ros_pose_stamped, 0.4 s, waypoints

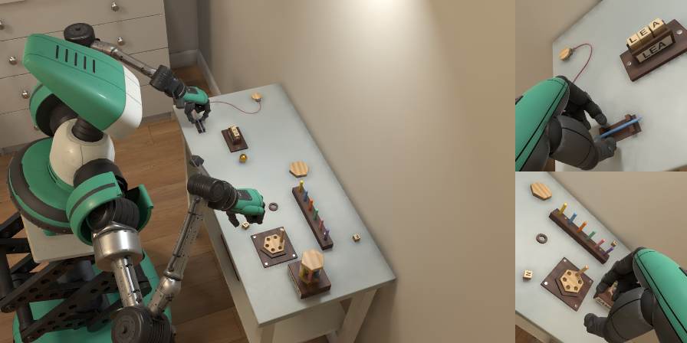R 399 -342 193, 0 -1 -100, 100 0 0, 17, tips 15 25 124, 16 69 125, 6 44 74, -10 40 66, -22 39 60. L 494 190 30, 0 0 -100, -100 1 0, 9, tips 15 -30 124, 15 -64 125, 6 -43 74, -10 -40 66, -21 -39 60. Base. Camera 27 -1034 1298, 32 56 -76, 89 -45 4
right_pose: {position: {x: 0.3990, y: -0.3417, z: 0.1932}, orientation: {x: 0.707, y: 0.707, z: -0.004, w: 0.003}}
right_gripper: {position: 0.0167}
right_thumb: {thumb_x: 0.0150, thumb_y: 0.0246, thumb_z: 0.1245}
right_index: {index_x: 0.0156, index_y: 0.0687, index_z: 0.1251}
right_middle: {middle_x: 0.0062, middle_y: 0.0438, middle_z: 0.0742}
right_ring: {ring_x: -0.0100, ring_y: 0.0403, ring_z: 0.0660}
right_little: {little_x: -0.0216, little_y: 0.0389, little_z: 0.0595}
left_pose: {position: {x: 0.4942, y: 0.1899, z: 0.0296}, orientation: {x: 0.704, y: -0.710, z: -0.001, w: 0.002}}
left_gripper: {position: 0.0086}
left_thumb: {thumb_x: 0.0151, thumb_y: -0.0301, thumb_z: 0.1241}
left_index: {index_x: 0.0152, index_y: -0.0641, index_z: 0.1251}
left_middle: {middle_x: 0.0063, middle_y: -0.0434, middle_z: 0.0745}
left_ring: {ring_x: -0.0096, ring_y: -0.0401, ring_z: 0.0663}
left_little: {little_x: -0.0212, little_y: -0.0390, little_z: 0.0599}
base: {forward: 0.0000, left: 0.0000, turn_left: 0.000}

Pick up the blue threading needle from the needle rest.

right_pose: {position: {x: 0.3990, y: -0.3418, z: 0.1932}, orientation: {x: 0.707, y: 0.707, z: -0.004, w: 0.003}}
right_gripper: {position: 0.0162}
right_thumb: {thumb_x: 0.0152, thumb_y: 0.0248, thumb_z: 0.1245}
right_index: {index_x: 0.0155, index_y: 0.0680, index_z: 0.1250}
right_middle: {middle_x: 0.0061, middle_y: 0.0439, middle_z: 0.0743}
right_ring: {ring_x: -0.0101, ring_y: 0.0403, ring_z: 0.0655}
right_little: {little_x: -0.0216, little_y: 0.0389, little_z: 0.0597}
left_pose: {position: {x: 0.4953, y: 0.1909, z: 0.0172}, orientation: {x: 0.704, y: -0.710, z: 0.000, w: 0.001}}
left_gripper: {position: 0.0042}
left_thumb: {thumb_x: 0.0147, thumb_y: -0.0303, thumb_z: 0.1247}
left_index: {index_x: 0.0153, index_y: -0.0635, index_z: 0.1258}
left_middle: {middle_x: 0.0063, middle_y: -0.0434, middle_z: 0.0746}
left_ring: {ring_x: -0.0098, ring_y: -0.0400, ring_z: 0.0662}
left_little: {little_x: -0.0212, little_y: -0.0391, little_z: 0.0589}
base: {forward: 0.0000, left: 0.0001, turn_left: 0.000}
